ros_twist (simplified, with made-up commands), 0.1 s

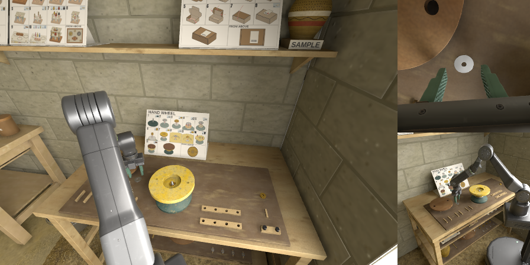R 624 -83 58, 0 0 -100, -26 -97 0, 52. Base. Camera -91 -47 730, 72 -44 -54, -52 -85 0

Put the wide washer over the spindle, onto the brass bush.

twist: {linear: {x: 0.003, y: -0.008, z: -0.086}, angular: {x: 0.00, y: 0.00, z: 0.00}}
gripper: {position: 0.052}
cmd_vel: {linear: {x: 0.000, y: 0.000}, angular: {z: 0.00}}
